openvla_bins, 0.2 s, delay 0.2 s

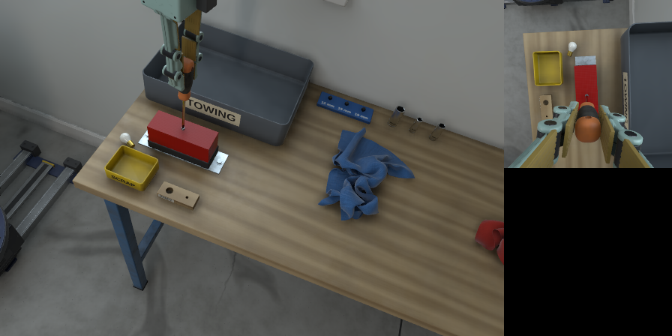R -139 -193 814, -13 57 81, 51 -66 54, 31. Camera 825, 12 -57 -81

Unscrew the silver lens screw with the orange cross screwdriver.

128 128 128 136 93 77 32
